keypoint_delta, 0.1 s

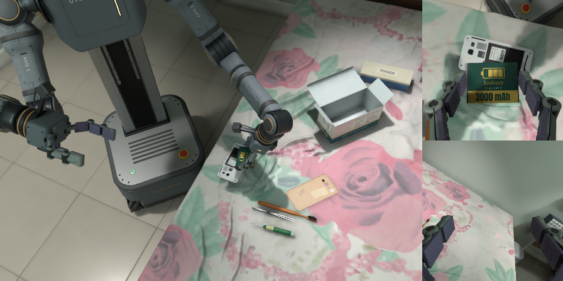R -291 644 450, 92 13 -36, -25 -50 -83, 106. L -7 1124 720, -42 90 13, 22 -4 97, 77. Camera 1204, -9 82 57, 99 11 0

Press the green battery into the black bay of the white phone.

R500500500 L476525520507494510472487538
